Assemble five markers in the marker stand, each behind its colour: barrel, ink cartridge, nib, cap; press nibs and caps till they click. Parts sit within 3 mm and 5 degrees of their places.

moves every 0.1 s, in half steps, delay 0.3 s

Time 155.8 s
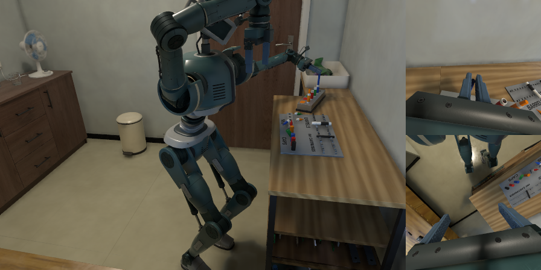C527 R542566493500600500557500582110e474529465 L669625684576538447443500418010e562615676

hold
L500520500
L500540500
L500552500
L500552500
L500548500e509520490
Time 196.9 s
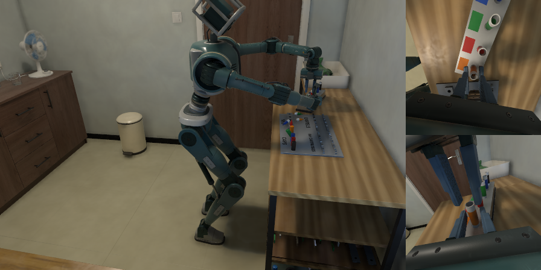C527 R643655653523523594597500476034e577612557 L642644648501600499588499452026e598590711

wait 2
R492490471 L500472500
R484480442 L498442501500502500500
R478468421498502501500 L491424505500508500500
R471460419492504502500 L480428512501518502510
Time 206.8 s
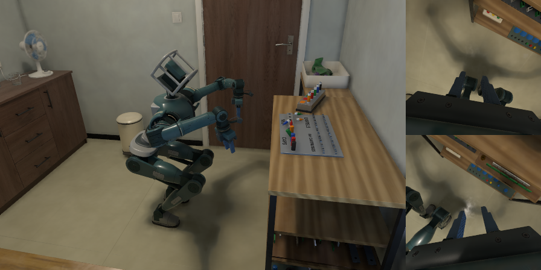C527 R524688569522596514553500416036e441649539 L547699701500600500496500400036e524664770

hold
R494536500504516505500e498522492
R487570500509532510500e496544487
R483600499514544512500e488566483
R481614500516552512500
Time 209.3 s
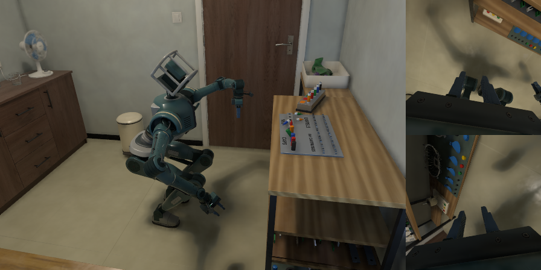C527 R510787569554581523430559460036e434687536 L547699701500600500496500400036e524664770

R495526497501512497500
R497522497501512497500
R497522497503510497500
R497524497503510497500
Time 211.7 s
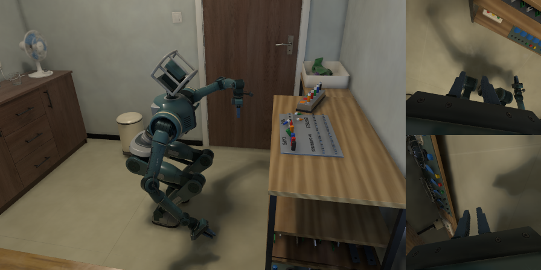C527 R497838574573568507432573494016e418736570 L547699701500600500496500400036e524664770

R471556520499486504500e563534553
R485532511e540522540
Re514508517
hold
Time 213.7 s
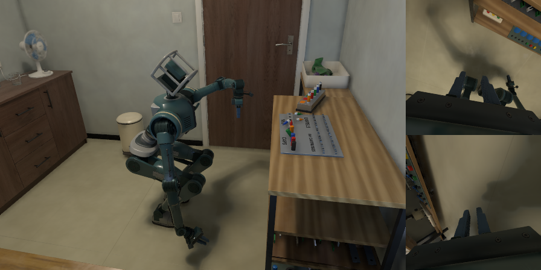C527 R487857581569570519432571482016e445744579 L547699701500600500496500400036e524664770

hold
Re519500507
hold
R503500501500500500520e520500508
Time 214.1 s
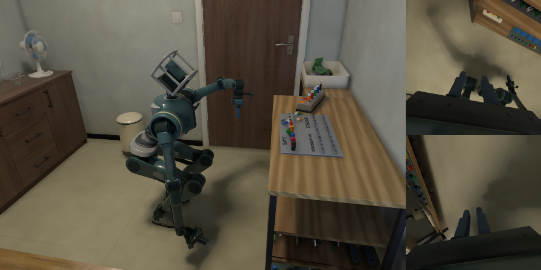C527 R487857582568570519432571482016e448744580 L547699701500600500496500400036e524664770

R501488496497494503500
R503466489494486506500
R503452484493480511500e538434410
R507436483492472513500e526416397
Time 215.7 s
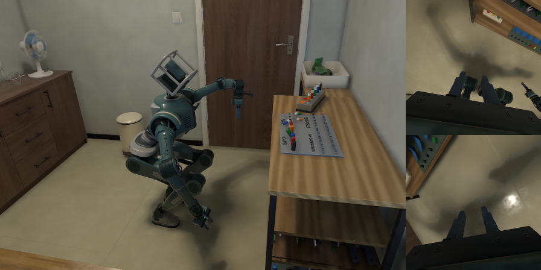C527 R492809568533590528453541422036e451689537 L547699701500600500496500400036e524664770

R500482494496492501500e484488497 Le502500499
R504478501500492500500e491486497 Le501500502
R503478501501492502500
R501480497499492503500
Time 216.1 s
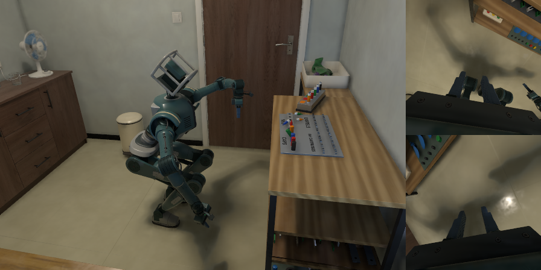C527 R492804567531591527458538418036e449685536 L547699701500600500496500400036e524664770

R503480497498492501500
R503478497496490499500
R508444498492480501500e442488498
R513402496488466502500e407482498
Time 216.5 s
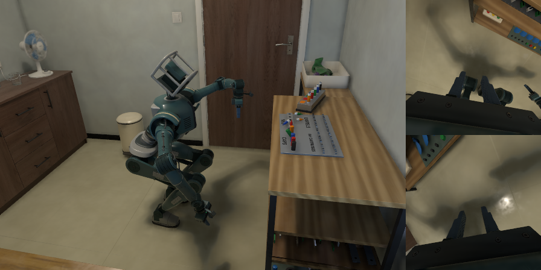C527 R493800567529592527462537415036e447683536 L547699701500600500496500400036e524664770

R514378491486458502500e409478504
R516376497488456502500
R516374503487458500500
R517374507489460499500
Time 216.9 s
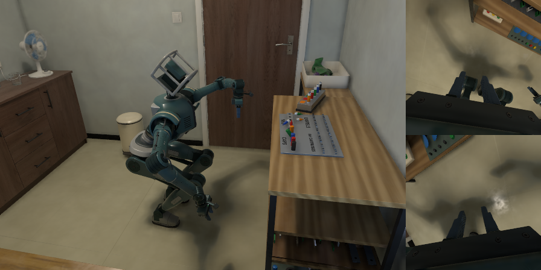C527 R495788566524593526475532408036e435679535 L547699701500600500496500400036e524663770

R517376507489460499500
R519376507491460499500
R520374508491460499500
R520374508491460499500
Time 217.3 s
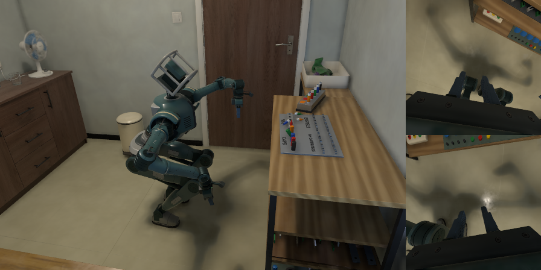C527 R498761566517596523505522403036e423676536 L547699701500600500496500400036e524663770

R520374508491460497500
R521374508491460497500
R521376508492460496500
R522374510492460496500
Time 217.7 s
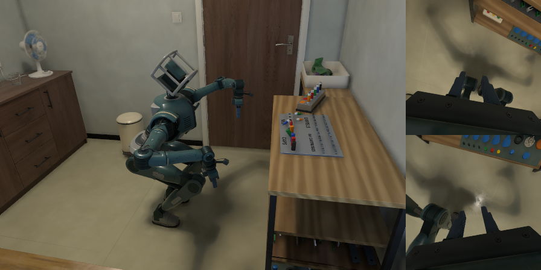C527 R502730567511598519537514408036e425674536 L547699701500600500496500400036e524663770

R522374510492458494500e554464499
R522376510494460494500e555458501
R519392507494466494500e550458505
R514416506496474495500e540466506
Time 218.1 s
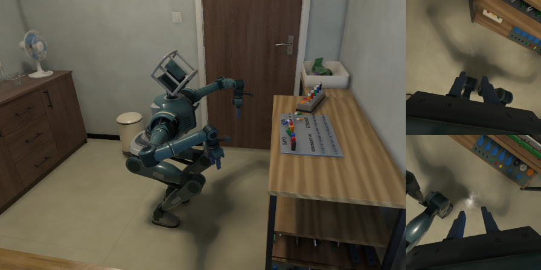C527 R506707568510598516560507420036e432671535 L547699701500600500496500400036e524663770

R509450503497484497500
hold
hold
hold
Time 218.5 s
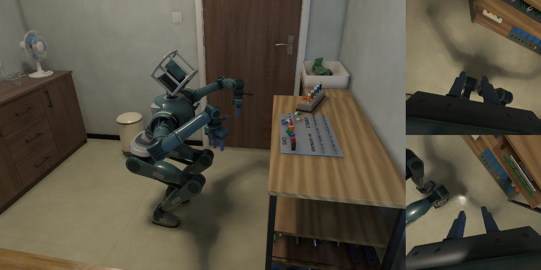C527 R510682569511598514579500439036e443662536 L547699701500600500496500400036e524663770

hold
hold
R500496500 L500498500
R500490500e500490500 L500492500e502498499
R501482502e500480500 L500482500e502488499
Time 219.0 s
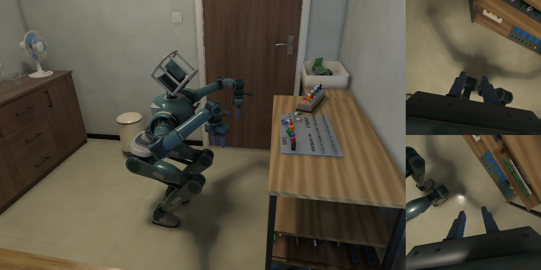C527 R511681569511599513580499440036e443662536 L547699701500600500496500400036e524663770

R500476500e498474501 L500476500e500476500
R500470500e500470500 L500470500e500470500
R500462500e500464500 L500462500e500464500
R500456500e502460499 L500454500e500458500
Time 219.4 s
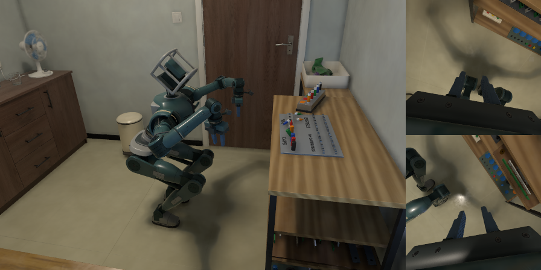C527 R511678570511599513580500440036e443659536 L547696701500600500496500400036e524662770

R500450500e503456501 L500450500e501456497
R500458500e502458499 L500456500e500460500
R500458500e500460500 L500458500e500458500
R500458500e500460500 L500460500e500458500
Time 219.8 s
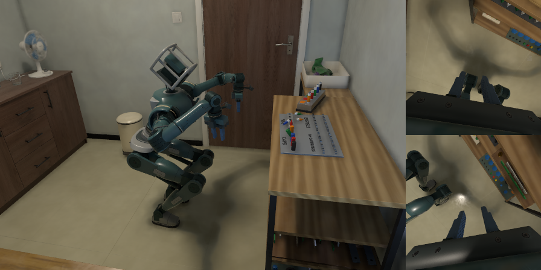C527 R511668570511599513580500440036e444649536 L547686701500600500496500400036e524652770

R500460500e500460500 L500462500e500460500
R500462500e500460500 L500462500e500462500
R500460500e500460500 L500460500e500460500
R500460500e500460500 L500460500e500460500
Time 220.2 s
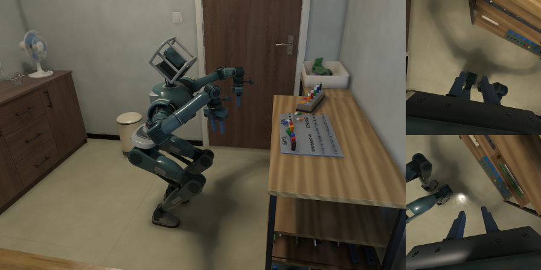C527 R510660570511599513580500440036e444643536 L547678701500600500496500400036e524645770

R500460500e500460500 L500458500e500460500
R500460500e500460500 L500460500e500460500
R500460500e500460500 L500462500e500460500
R500462500e500460500 L500462500e500460500
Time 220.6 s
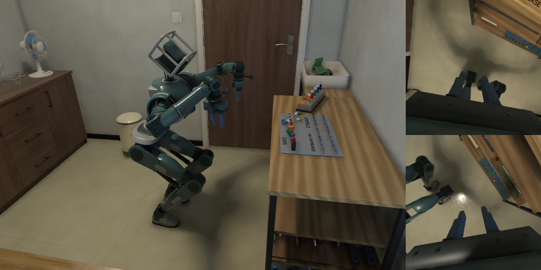C527 R511650570511599513580500440036e444632536 L547668701500600500496500400036e524635770

R500462500e498460501 L500462500e500460500
R500462500e500462500 L500462500e500462500
R500462500e502462499 L500462500e500462500
R500458500e500458500 L500458500e500458500
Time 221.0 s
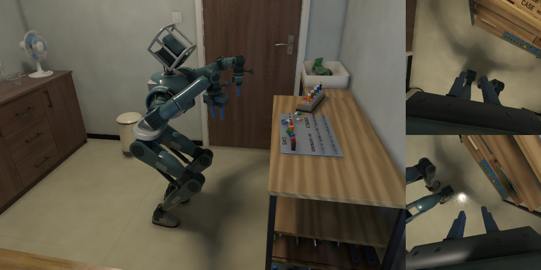C527 R511642570511599513580500440036e444623536 L547660701500600500496500400036e524626770

R500458500e500458500 L500458500e500458500
R500460500e500460500 L500460500e500460500
R500462500e500460500 L500462500e500460500
R500460500e500460500 L500460500e500460500
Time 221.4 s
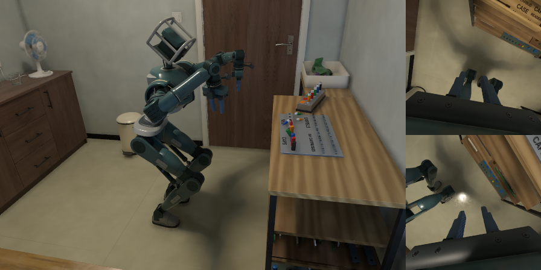C527 R510633570511599513580500440036e444614536 L547651701500600500496500400036e524617770

R500460500e500460500 L500460500e500460500
R500460500e500460500 L500458500e500460500
R500460500e500460500 L500458500e500460500
R500462500e500460500 L500462500e500462500
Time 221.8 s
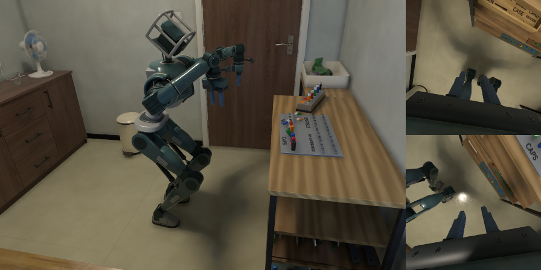C527 R511625570511599513580500440036e444608536 L547643701500600500496500400036e524611770

R500460500e500460500 L500460500e500460500
R500460500e500460500 L500460500e500460500
R500460500e500460500 L500460500e500460500
R500462500e500460500 L500462500e500460500
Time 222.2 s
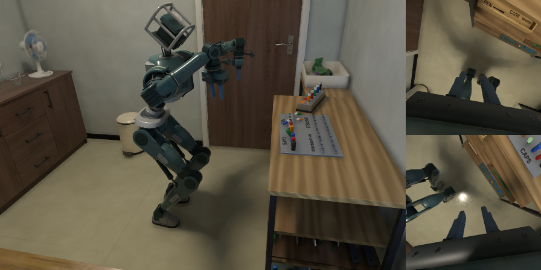C527 R511617570511599513580500440036e444599536 L547635701500600500496500400036e524602770

R500458500e500458500 L500460500e500458500
R500456500e500458500 L500458500e500458500
R500460500e500460500 L500460500e500460500
R500466500e497462499 L500464500e500462500
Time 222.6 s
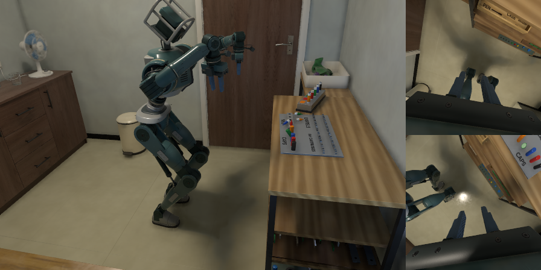C527 R511608570511599513580500440036e444591536 L547626701500600500496500400036e524593770

R500474500e496464499 L500472500e499464503
R500480500e496474499 L500482500e499474503
R500488500e500486500 L500490500
hold
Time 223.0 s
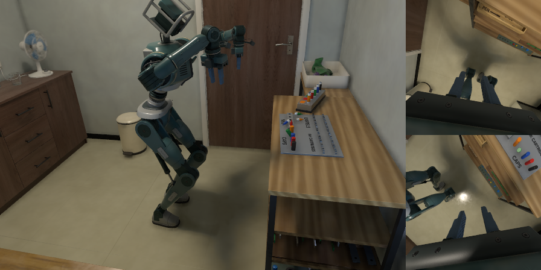C527 R511600570511599513580499440036e444582536 L547618701500600500496500400036e524585770

hold
hold
B501499500
B504496499
B509491498
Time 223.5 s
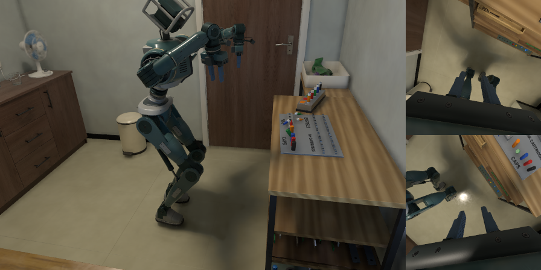C527 R511598570511599513580500440036e443578536 L547616701500600500496500400036e524581770

B514486496
B518483495
B522479494
B525476494
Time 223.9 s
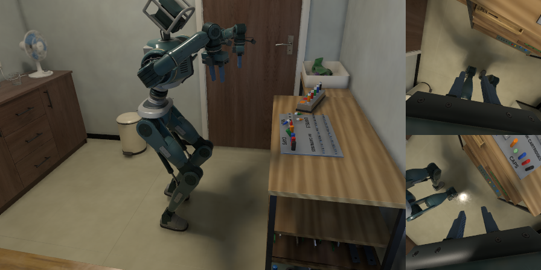C527 R512598565511599513579499439036e445578532 L550616696500600500495500400036e527581766

B528472493
B531469492
B534467492
B536466491
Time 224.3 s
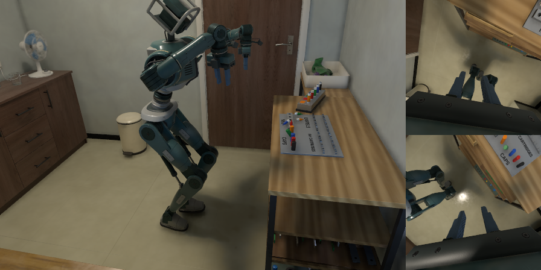C527 R518598554511599513578499438036e449578523 L557616684500600500494500400036e534581756

B537464490
B538462490
B540461490
B540461490
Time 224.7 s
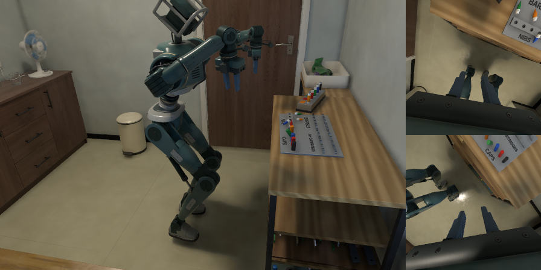C527 R527598532511599513576499435036e458578501 L570616661500600500491500400036e551581731

B539462490
B538462491
B538463491
B536465491
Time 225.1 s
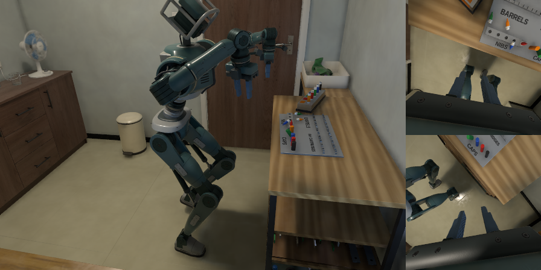C527 R535598511512599512575500433036e464578486 L581616639500600500488500401036e562581713

B534468491
B531470492
B528473493
B524476494
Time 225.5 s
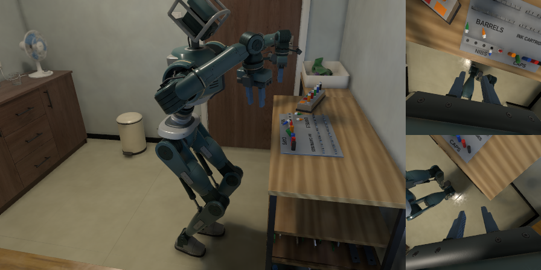C527 R543598490512599512573500431036e471578466 L593616616500600500485500401036e576581690

B521479494
B518483495
B514487497
B509491498
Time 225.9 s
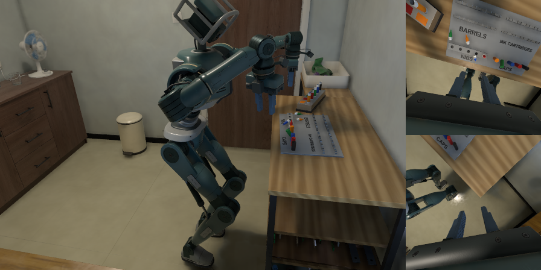C527 R548598474512599512571500430036e476578451 L600616600500600500483500401036e586581673

B505495499
hold
hold
hold
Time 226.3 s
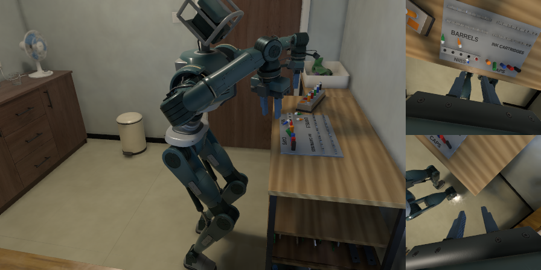C527 R550598466512599512571500429036e479578442 L604616592500600500482500402036e591581664

hold
hold
E501501
E517500
E547500
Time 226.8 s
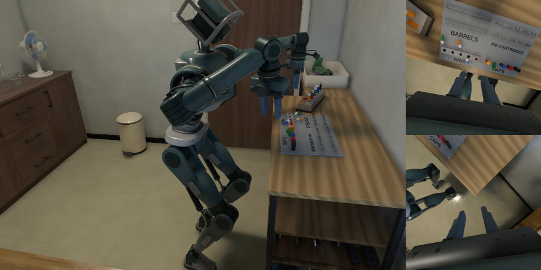C527 R550598467512599512571500429036e479578442 L604616592500600500482500402036e591581664

E582500
E609500
E621500
E615500
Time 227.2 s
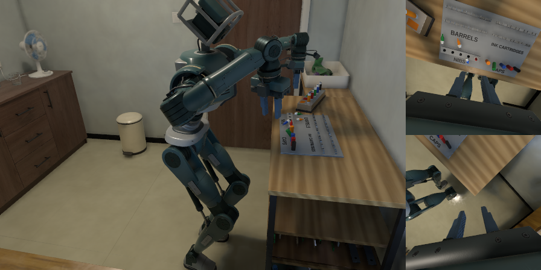C527 R550598467512599512571500429036e479578442 L604616592500600500482500402036e591581664

E593500
E558500
hold
hold
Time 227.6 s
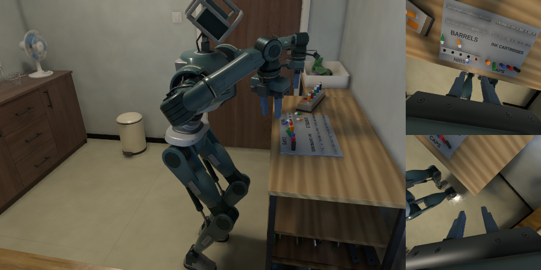C527 R550598467512599512571500429036e479578442 L604616592500600500482500402036e591581664

hold
hold
hold
hold
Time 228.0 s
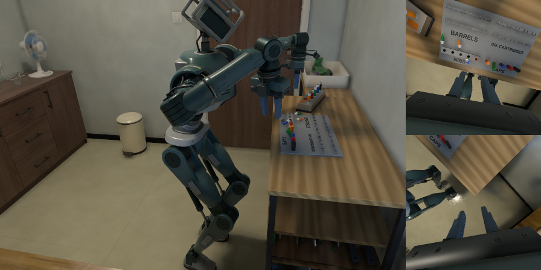C527 R550598467512599512571500429036e479578442 L604616592500600500482500402036e591581664

L510522514501492504497
L523548528501482509500
L536570540501474511500
L542580546500468513500
L543584551500466515500
L544586549498466514500
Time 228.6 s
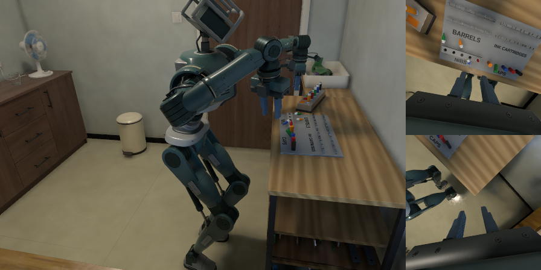C527 R550598467512599512571500429036e479578442 L606621595497600500489500401033e590583666

L541586544498470512500
L534584538499474510500
L522574524498482506500
L509558511
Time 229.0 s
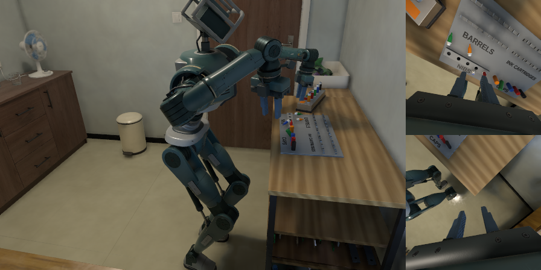C527 R550598467512599512571500429036e479578442 L616638605486599498513499401033e586591672

L501532502500498500500
L500510500500500500500
hold
hold
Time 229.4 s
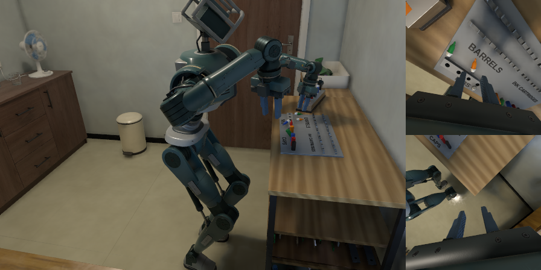C527 R550598467512599512571500429036e479578442 L621654610481598494526499404033e585596673

L501516498500498500500
L501534498501496498500
L501542498
L500540500500498500500e501506498
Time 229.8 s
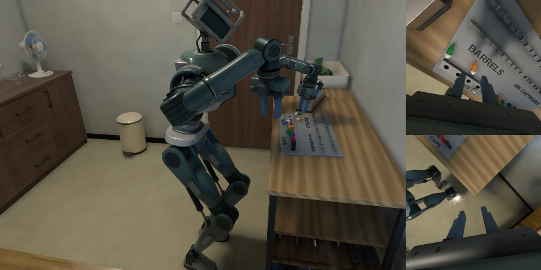C527 R550598467512599512571500429036e479578442 L621656610481598494527499404033e585597673

L500538500
L500534500
L500522500
hold
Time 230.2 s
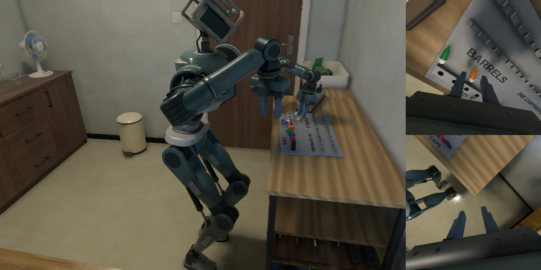C527 R550598467512599512571500429036e479578442 L621666610482598494529499404033e585599672

hold
L500500500500500500467
hold
hold
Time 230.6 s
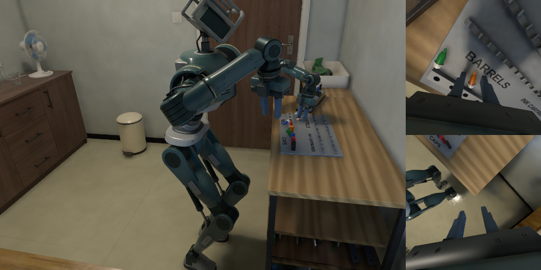C527 R550598467512599512571500429036e479578442 L621668610482598494529499404033e585600672

hold
hold
hold
hold
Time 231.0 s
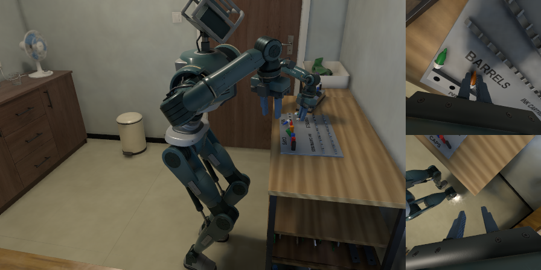C527 R550598467512599512571500429036e479578442 L621668610482598494529499404013e585600672

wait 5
L500468500
L500434500
L500410500
L501404504501502498500
L507410517504514487500
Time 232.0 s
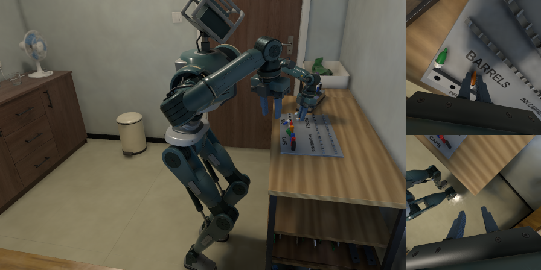C527 R550598467512599512571500429036e479578442 L621664610482598494529499404012e585598673

L518424529506528473500
L526454539505536462500
L531482543505542456500
L530496545502546453500
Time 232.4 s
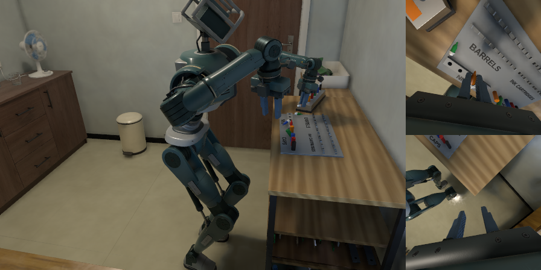C527 R550598467512599512571500429036e479578442 L622647611486599496525499403012e584594675

L531496543496546451500
L529494540492546451500
L528492538487546452500
L527492535483544453500
